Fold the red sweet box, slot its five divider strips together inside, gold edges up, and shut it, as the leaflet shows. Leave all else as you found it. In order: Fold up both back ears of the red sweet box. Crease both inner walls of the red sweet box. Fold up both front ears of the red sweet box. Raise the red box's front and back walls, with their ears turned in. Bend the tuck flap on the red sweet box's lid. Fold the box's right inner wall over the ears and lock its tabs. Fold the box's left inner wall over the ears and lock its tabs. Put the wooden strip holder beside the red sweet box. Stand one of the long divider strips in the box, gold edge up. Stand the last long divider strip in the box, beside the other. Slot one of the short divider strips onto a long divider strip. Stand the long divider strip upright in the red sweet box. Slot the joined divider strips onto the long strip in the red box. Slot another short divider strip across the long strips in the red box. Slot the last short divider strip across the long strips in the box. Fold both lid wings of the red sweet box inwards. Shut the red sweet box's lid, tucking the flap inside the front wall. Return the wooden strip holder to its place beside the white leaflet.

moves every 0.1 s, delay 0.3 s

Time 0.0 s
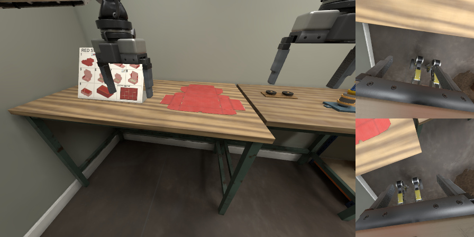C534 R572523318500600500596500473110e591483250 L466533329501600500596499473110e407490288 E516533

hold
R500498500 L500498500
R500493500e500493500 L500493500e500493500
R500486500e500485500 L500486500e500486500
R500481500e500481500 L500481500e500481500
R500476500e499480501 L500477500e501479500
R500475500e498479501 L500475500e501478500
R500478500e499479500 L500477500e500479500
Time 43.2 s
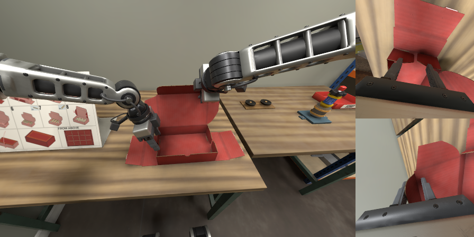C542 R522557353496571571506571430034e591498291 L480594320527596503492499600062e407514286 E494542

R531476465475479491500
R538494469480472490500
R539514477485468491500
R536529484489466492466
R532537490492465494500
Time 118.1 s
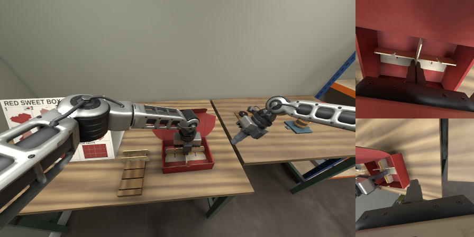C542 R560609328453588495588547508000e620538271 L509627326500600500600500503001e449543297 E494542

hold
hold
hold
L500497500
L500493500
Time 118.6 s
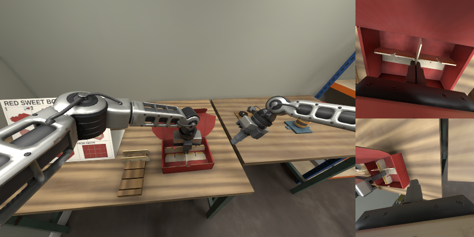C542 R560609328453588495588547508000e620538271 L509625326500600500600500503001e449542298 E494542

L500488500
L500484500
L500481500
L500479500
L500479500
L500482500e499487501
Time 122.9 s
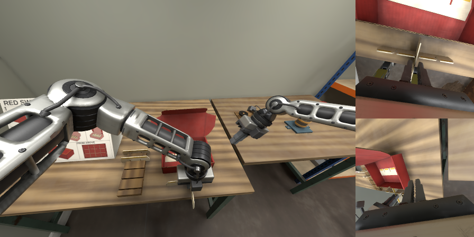C542 R559608328455589499589545501037e620537270 L513623290500600500600500506015e449535298 E494542

R478500498497534490500 L487459516499509486500
R476500498495535490500 L485449518499512481500
R475502497494535491500 L484446518498513479500
R475504497493535492500 L484446518497514479500
R475505497492536493500 L485445518496514479500
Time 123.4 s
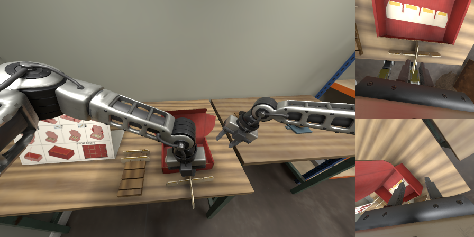C542 R547608328477596515581528449052e615536278 L507603297520598498598480494024e428526297 E494542

R475506498491536495500e466502532 L485445517495514479500
R474508499490535496500 L483445516493514479500
R475508500491532497500 L484449514493513481500
R478508501493525498500 L488460510494511485500
R484506501495516499500 L493474506495507490500
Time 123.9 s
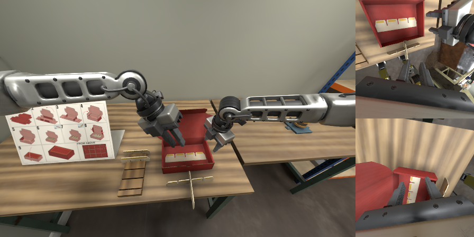C542 R533611327497600507533508406052e599537295 L498572306554582481577443473024e403528286 E494542

R492503501498507500500 L497489502
L500498500499501499500
hold
R501500500
hold
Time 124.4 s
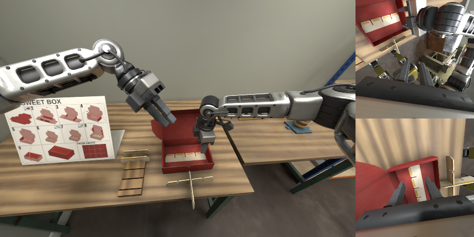C542 R526614327500600500508500400052e590540301 L494560309564571470564429469024e401531285 E494542

hold
L500501500
R501500500
L500501500
hold
hold
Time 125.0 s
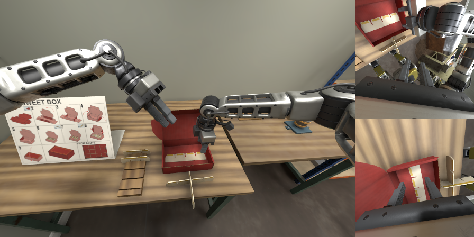C542 R526614327500600500508500400052e591540300 L494560309564571470564429470024e401531285 E494542

R499510499
R499521497
R500532498
R501538500
R500533500
R500523500
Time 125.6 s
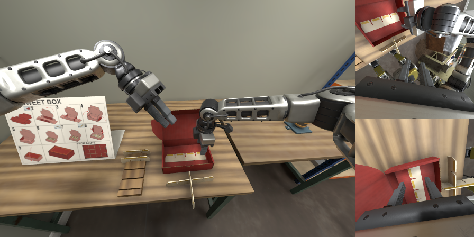C542 R526620326500600500508500400052e589544301 L494560309564571470564429470024e401532285 E494542

R500514500
R500508500
hold
hold
R500501500500500500485
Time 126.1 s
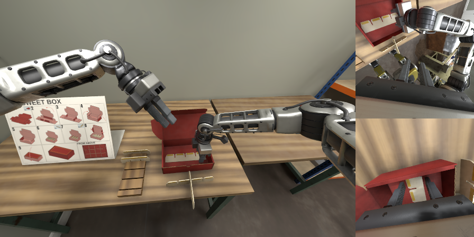C542 R526634326500600500508500400052e587550300 L494560309564571470564429470024e401532285 E494542

hold
hold
hold
hold
hold
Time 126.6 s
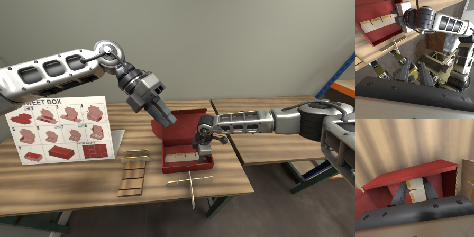C542 R526634326500600500508500400041e587550301 L494560309564571470564429470024e401532285 E494542

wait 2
R500498500
R500494500
R499486500
R499478500
R500467500e506481501
R501458500
R500453500
R500454500
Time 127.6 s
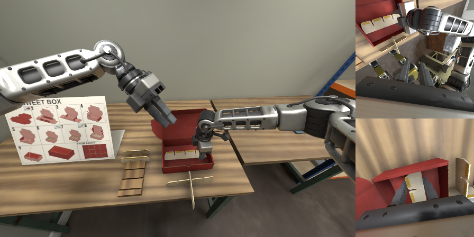C542 R526624326500600500508500400041e589545301 L494560309564571470564429470024e401532285 E494542

R500471500
hold
hold
R500501500
hold
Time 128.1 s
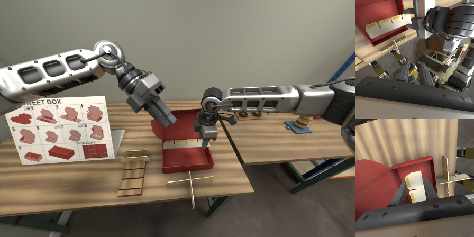C542 R526606326500600500508500400041e592536300 L494560309564571470564429470024e401532285 E494542

hold
hold
R499500500
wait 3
R502496500504494501500
R503491499509488502500
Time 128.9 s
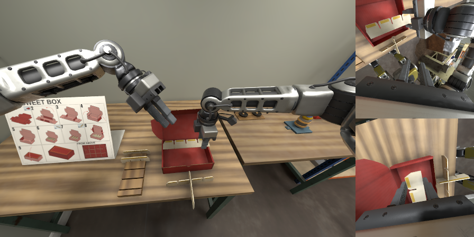C542 R526606326500600500508500400041e591536300 L494560309564571470564429470024e401532285 E494542

R504486499514481504500
R504483498518475505500
R502481497519473507500
R500480497518473509500
R499480496517473512500e533496467
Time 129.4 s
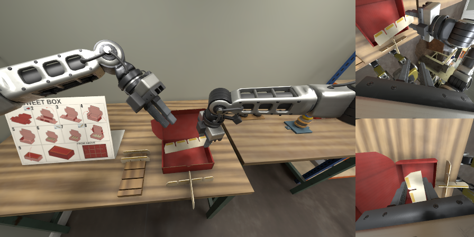C542 R527601326492598519534521408041e600534295 L494560309564571470564429470024e401532285 E494542

R498480495516473513500
R496479492514473515500
R495479491512474515500 L501501499
R495483492509478513500 L508508496
R496487494506484510500 L515517493e506503505
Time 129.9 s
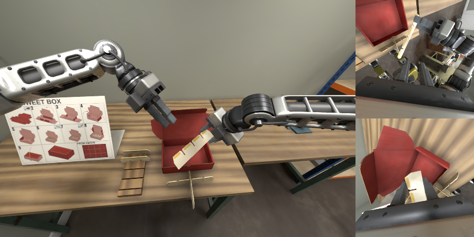C542 R526590323456583536563556447041e617533276 L494560309564571470564429470024e401531285 E494542

R498493497503492506500 L519522492
L520523491
L519521491
R500500500 L515516493
L508509496
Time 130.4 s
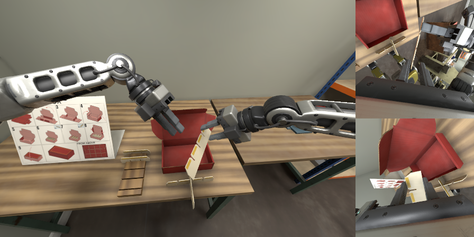C542 R525584320436571530564571469041e622533267 L502569305564571470564429469024e404534287 E494542

hold
hold
hold
hold
hold
L500499500
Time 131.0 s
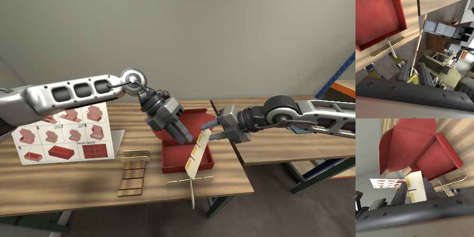C542 R525584320436571530564571469041e622533267 L506573304564571470564429470024e407536289 E494542

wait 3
L509510495499501500500
L518519491
L519521491499501500500
L515517493
L510511496
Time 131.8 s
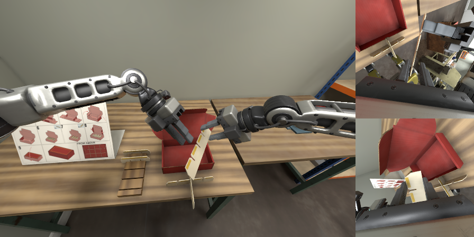C542 R525584320436571530564571469041e622533267 L509576302564570468564429470024e410539290 E494542

L505506497
hold
hold
L500500500
L500500500500500500476
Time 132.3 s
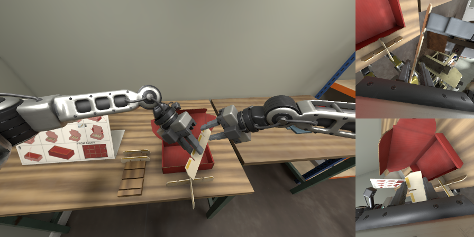C542 R525584320436571530564571469041e622533267 L515583299563570468563429470024e413541291 E494542

hold
hold
hold
hold
hold
R500500500500499500513
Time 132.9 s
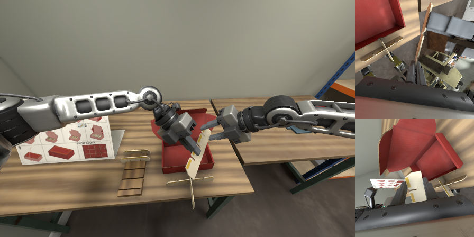C542 R525584320436571531564571469041e622533267 L515583299563570468564429470001e413541291 E494542

hold
L500500500500500500500
hold
R502498499
R505494497
R509489495
R514485493
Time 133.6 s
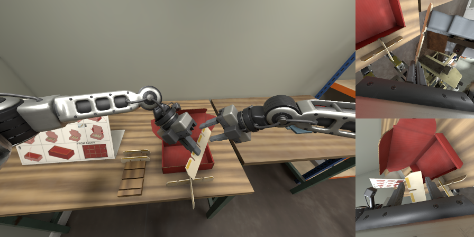C542 R525584320436571530564571470054e622533267 L515583299563570468564429470001e413541291 E494542

R512486494
R506493497
hold
hold
hold
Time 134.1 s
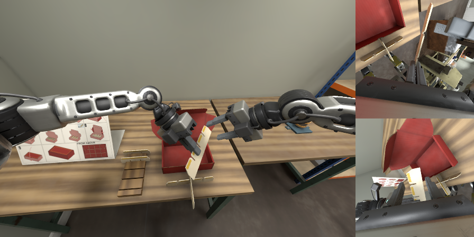C542 R530577317436571530564571470054e625532260 L515583299563570468564429470001e413541291 E494542

R510505503499497498500
R520512506498492496500
R529521508498487493500
R534530509498483491460 L500500501500499500500
R533537510498481490460 L500503504501493502500e498491500
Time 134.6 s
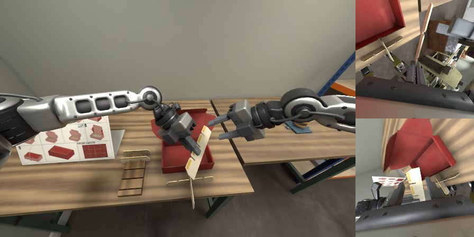C542 R533579318437573527567569471054e625533259 L515583299563570468564429470001e413541291 E494542

R531541511498481490460 L500507508502487505500
R530541512499481490485 L500510512503479508500
R529540512500482490500 L500513514503472510500
R524531511501487492500 L499514515501469511500
R518520509501493495500e494501512 L499514515500469511500
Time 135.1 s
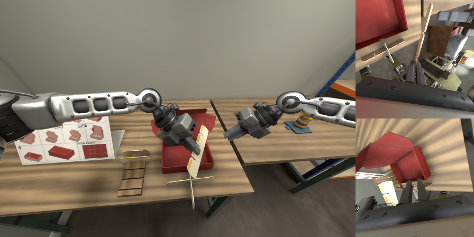C542 R551598324444583504583556493000e622535266 L515585302563574478571433478001e412536291 E494542

R510510505500497497500 L499513514499469512500
L498512513498468512500
L498513512496468511500
L498513512495468510500
L498513511494469509500
